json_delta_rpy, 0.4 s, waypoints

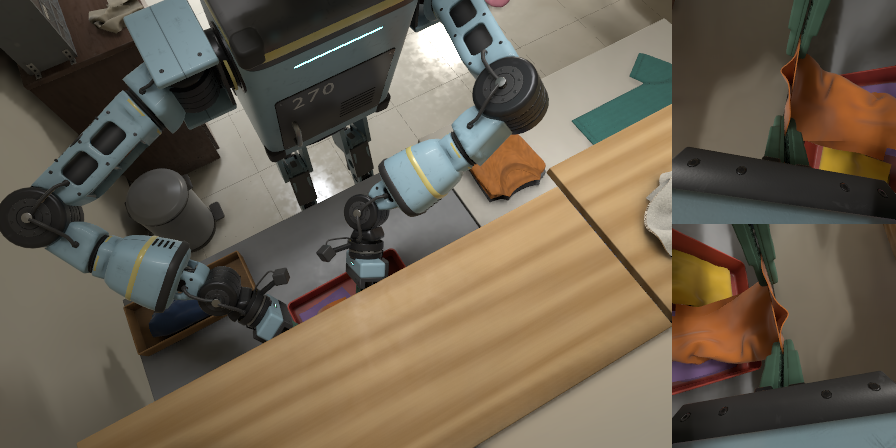R 491 -271 218, 71 51 -49, 57 0 82, 3. L 490 -166 215, 72 -46 -52, -58 1 -82, 3. Base. Camera 610 -234 1045, -35 13 -93, 47 88 -6

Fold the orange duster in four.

{"right": {"position": {"x": 9.3, "y": -0.3, "z": 11.4}, "rotation": {"roll": -0.6, "pitch": -6.2, "yaw": 0.1}, "grip": 0.03}, "left": {"position": {"x": 6.7, "y": -0.2, "z": 5.4}, "rotation": {"roll": -0.4, "pitch": -6.2, "yaw": 0.0}, "grip": 0.03}, "base": {"forward": 0.1, "left": 0.0, "turn_left": 0.0}}
